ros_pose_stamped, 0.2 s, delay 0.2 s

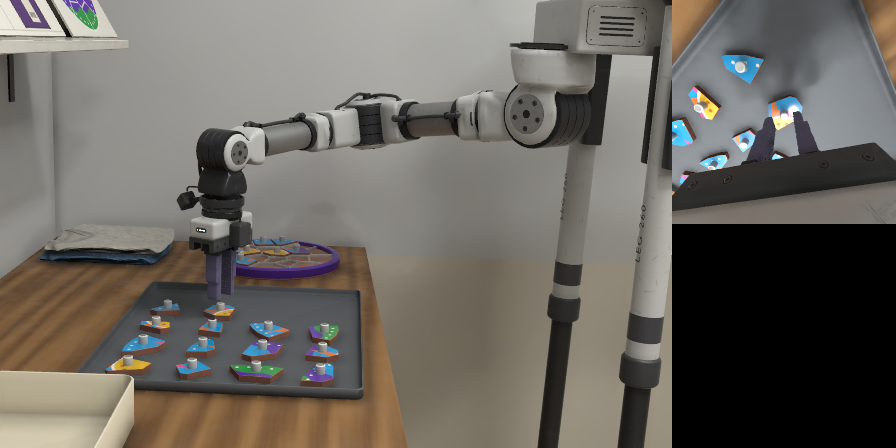R 746 -21 788, 0 0 -100, -54 -84 0, 26. Base. Camera 730 1363 1184, -12 -97 -20, -99 11 4
pose: {position: {x: 0.7461, y: -0.0207, z: 0.7876}, orientation: {x: 0.959, y: -0.283, z: 0.001, w: 0.000}}
gripper: {position: 0.0264}
base: {forward: 0.0000, left: 0.0000, turn_left: 0.000}

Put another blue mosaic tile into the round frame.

pose: {position: {x: 0.7466, y: -0.0221, z: 0.7677}, orientation: {x: 0.959, y: -0.284, z: 0.000, w: 0.000}}
